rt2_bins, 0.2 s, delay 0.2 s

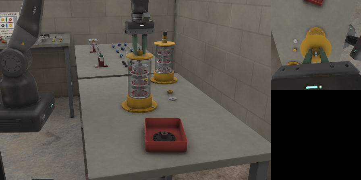R 569 7 243, 0 0 -100, -95 -32 0, 25. Base. Camera 527 -1110 475, 2 94 -34, 100 -2 0

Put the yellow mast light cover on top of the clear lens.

0 128 128 124 128 128 128 223 128 128 128
